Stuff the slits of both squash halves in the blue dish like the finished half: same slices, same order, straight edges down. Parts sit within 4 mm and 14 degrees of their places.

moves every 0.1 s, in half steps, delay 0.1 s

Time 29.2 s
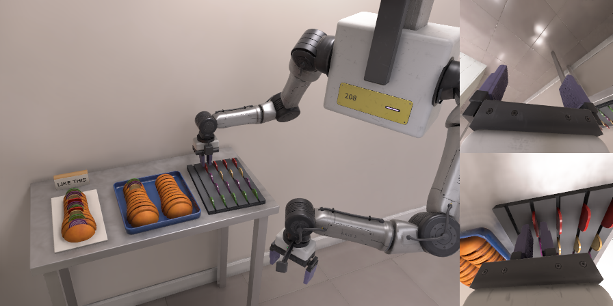C531 R483719589500600500594500534017e560663612 L548704439500600500421500562094e630662432

R500510500
R500504500500500500497
hold
R500500500500500500497
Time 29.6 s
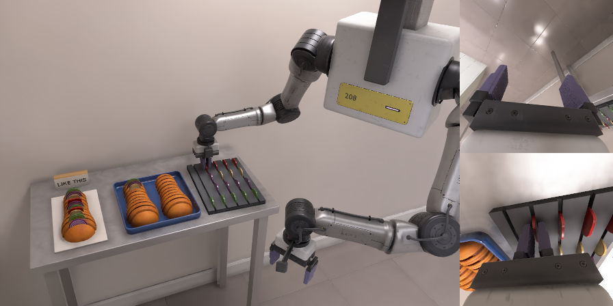C531 R483721589500600500594500534011e560663611 L548704439500600500421500562094e630662432

hold
R500500500500500500497
R500500500
hold
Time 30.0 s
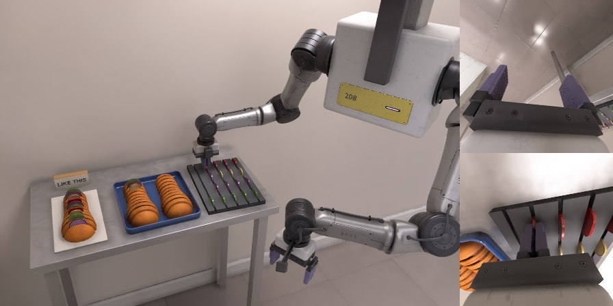C531 R483721589500600500594500534003e560663611 L548704439500600500421500562094e630662432

hold
R500480500
R499464498500498500500
R485466489500486500507
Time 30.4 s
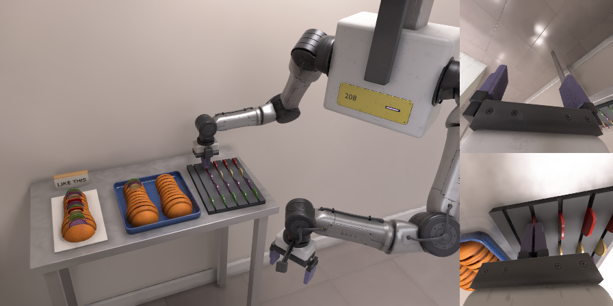C531 R483718589500600500594500534002e560662612 L548704439500600500421500562094e630662432

R469480474500472500500
R437484446500450500500
R413484425500434500500e384480492
R398480414500426500500
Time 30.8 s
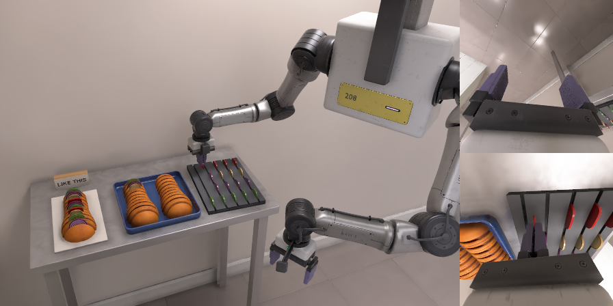C531 R476715584500600500585500552002e552661613 L548704439500600500421500562094e630662432

R398480414500424500500
R401480411500424500500
R401482411498424501500
R399480413498424501500
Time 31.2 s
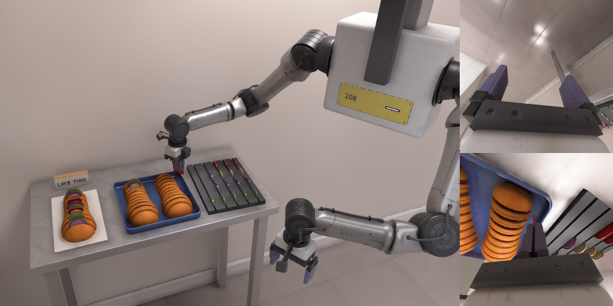C531 R455711566501600500546499589002e525655606 L548704439500600500421500562094e630662432

R401482414498424501500
R399482413500424500500
R403484417500428500500
R426488434500440503500
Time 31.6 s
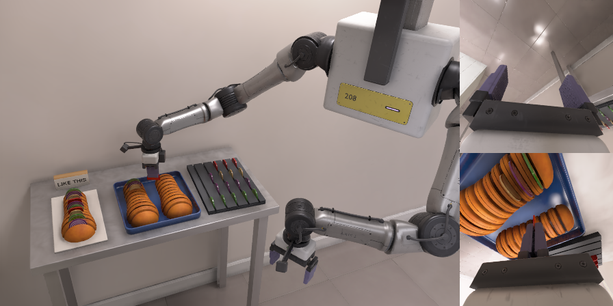C531 R431707546501600500486500599002e499647583 L548704439500600500421500562094e630662432

R455494457500456503500
R483504480500478500500
R496508493
hold
